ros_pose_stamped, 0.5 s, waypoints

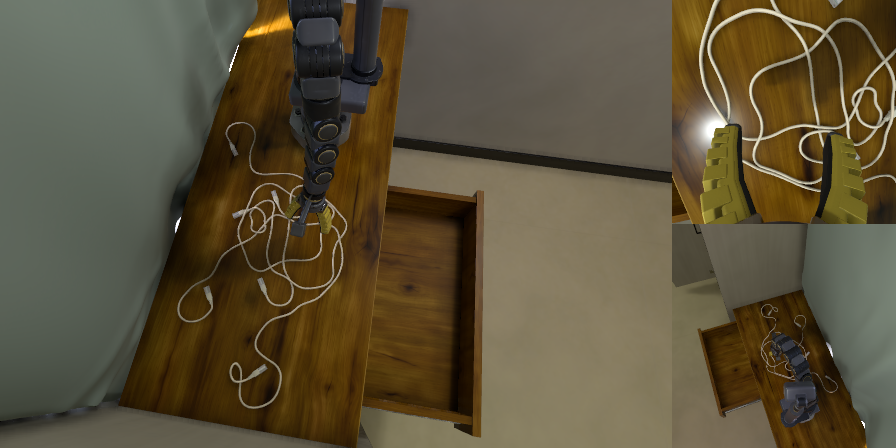R 322 31 871, 21 -14 -97, -25 -96 9, 59. Camera 619 140 1622, -37 -6 -93, -15 99 0
pose: {position: {x: 0.3220, y: 0.0306, z: 0.8707}, orientation: {x: 0.984, y: -0.121, z: 0.115, w: 0.059}}
gripper: {position: 0.0592}

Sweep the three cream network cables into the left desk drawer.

pose: {position: {x: 0.3176, y: 0.0763, z: 0.7899}, orientation: {x: 0.984, y: -0.077, z: 0.161, w: 0.013}}
gripper: {position: 0.0577}
